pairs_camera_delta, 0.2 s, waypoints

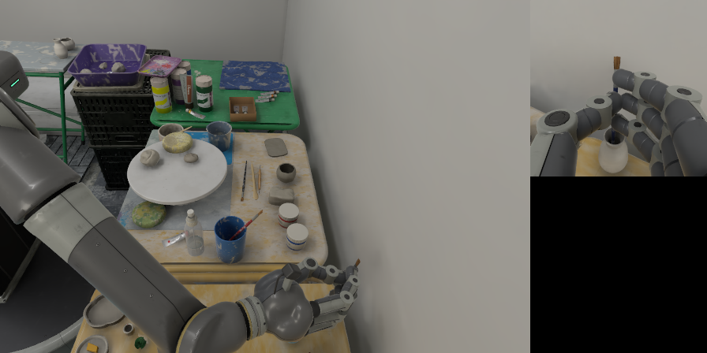R 141 195 587, 87 -13 48, 45 62 -64, 0, tips 0 -7 175, 30 2 175, 0 11 178, -30 2 175. Camera 1254, 6 -73 -68

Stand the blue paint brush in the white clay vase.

position x=-2 y=+5 z=+4 rotation rx=-0.1 ry=+0.1 rz=+0.0 thumb thumb_x=+0 thumb_y=+18 thumb_z=-11 index index_x=+0 index_y=-5 index_z=-3 middle middle_x=+0 middle_y=-14 middle_z=-6 ring ring_x=+0 ring_y=-6 ring_z=-3
